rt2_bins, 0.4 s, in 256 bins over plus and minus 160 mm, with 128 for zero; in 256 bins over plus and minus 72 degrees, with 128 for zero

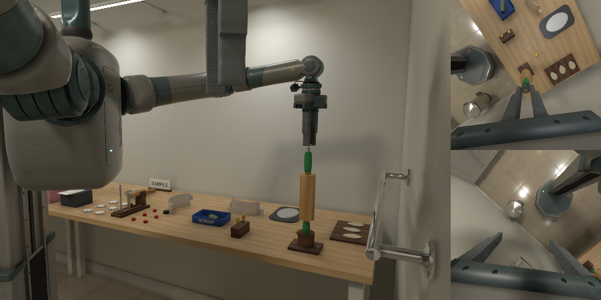R 327 -407 528, 0 0 -100, 0 100 0, 128. L 725 306 389, 0 0 -100, 85 52 0, 22. Base. Camera 280 -780 491, 13 98 -11, 99 -14 0

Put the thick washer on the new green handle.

0 128 128 128 128 128 128 0 128 129 114 128 128 128 255 128 128 128
